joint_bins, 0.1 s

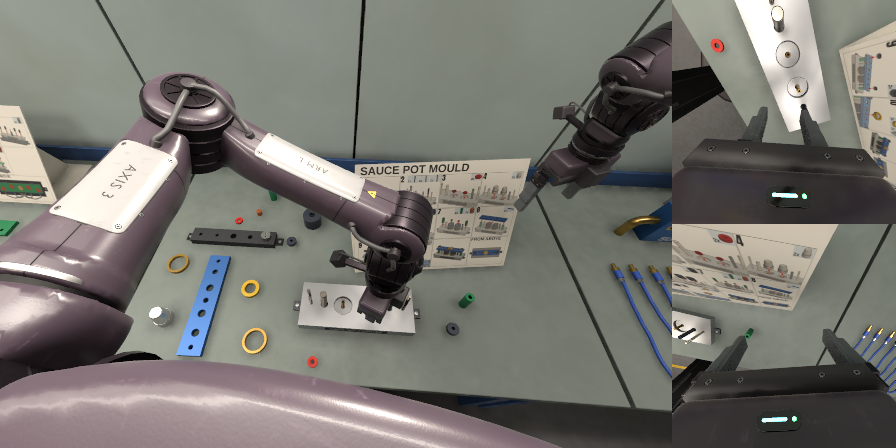R joints 116 33 -135 68 -70 31 93, 599 -332 1133, 0 0 -100, 48 -88 0, 110. L joints 91 7 -110 106 -71 -5 82, 347 -25 997, 1 0 -100, 96 -28 1, 46. Torso joints 878. Base. Camera 129 12 1579, 57 13 -81, 21 -98 0

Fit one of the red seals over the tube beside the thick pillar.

130 127 128 127 126 130 127 255 131 138 125 147 129 123 133 107 123 128 128 128
